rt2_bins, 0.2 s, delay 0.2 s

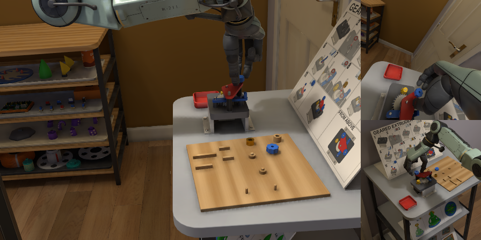R 571 -62 125, -1 0 -100, 64 77 0, 35, tips 19 29 148, 31 83 150, 7 82 149, -13 47 76. Camera 193 -927 483, 22 86 -45, 96 -28 -7

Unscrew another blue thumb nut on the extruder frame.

0 128 128 128 128 127 80 179 128 128 128 128 128 128 128 128 128 128 128 129
